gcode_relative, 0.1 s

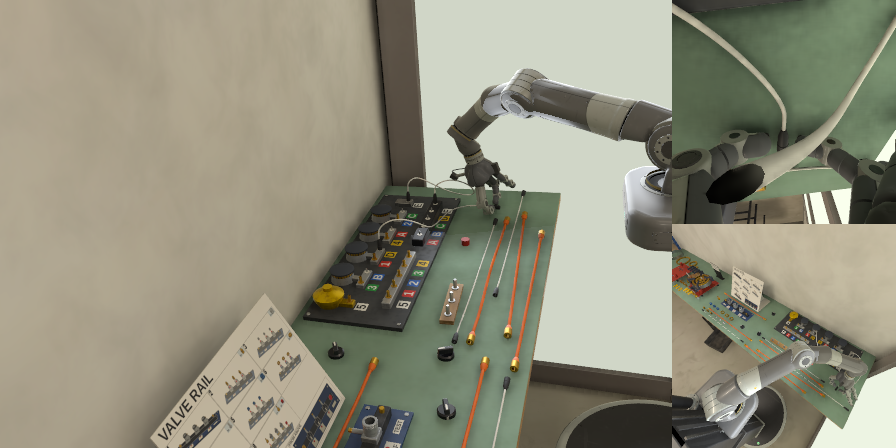R 522 -447 7, -32 -3 -95, -17 -98 9, 24, tips 0 -26 158, 30 125 156, 0 22 160, -30 121 160. Base. Camera 273 1548 1019, 33 -82 -46, -94 -32 -12

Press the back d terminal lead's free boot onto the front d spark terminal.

G91 G1 X0.0 Y0.0 Z0.0 A0.0 B0.0 C0.0 S17.4
M100 (thumb) 0.0 1.0 -0.1
M100 (middle) 0.0 -1.4 0.2
